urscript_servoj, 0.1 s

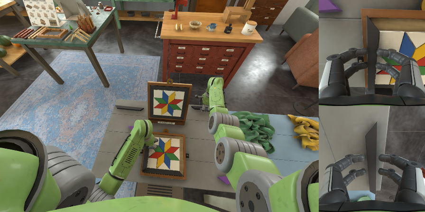R joints 9 43 5 38 148 103 138, 638 -281 23, 0 0 -100, 100 2 0, 28, tips 19 -22 131, 18 22 131, -18 22 130, -18 -22 131. L joints -23 -42 49 95 134 128 -113, 313 98 40, 0 0 -100, 0 -100 0, 17, tips 19 17 130, 18 -16 131, -18 -16 131, -18 17 131. Torso joints 783. Base. Camera 104 6 798, 55 5 -83, 9 -100 0
servoj([0.1492, 0.7419, 0.0787, 0.6664, 2.5840, 1.7932, 2.4160]) # right
rq_move(199) # right
set_thumb([0.019, -0.022, 0.131]) # right
set_index([0.018, 0.022, 0.131]) # right
set_middle([-0.018, 0.022, 0.130]) # right
set_ring([-0.018, -0.022, 0.131]) # right
servoj([-0.4054, -0.7309, 0.8577, 1.6606, 2.3432, 2.2347, -1.9655]) # left
rq_move(220) # left
set_thumb([0.019, 0.017, 0.130]) # left
set_index([0.018, -0.016, 0.131]) # left
set_middle([-0.018, -0.016, 0.131]) # left
set_ring([-0.018, 0.017, 0.131]) # left
set_torso([0.783])
set_base([0.000, 0.000, 0.0000])

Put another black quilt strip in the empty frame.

servoj([0.1484, 0.7579, 0.0519, 0.6465, 2.6061, 1.7460, 2.4378]) # right
rq_move(211) # right
set_thumb([0.019, -0.020, 0.131]) # right
set_index([0.018, 0.017, 0.131]) # right
set_middle([-0.018, 0.017, 0.130]) # right
set_ring([-0.018, -0.017, 0.131]) # right
servoj([-0.4201, -0.7309, 0.8469, 1.6687, 2.3485, 2.2193, -1.9420]) # left
rq_move(250) # left
set_thumb([0.019, 0.012, 0.128]) # left
set_index([0.018, -0.006, 0.127]) # left
set_middle([-0.018, -0.006, 0.126]) # left
set_ring([-0.018, 0.006, 0.125]) # left
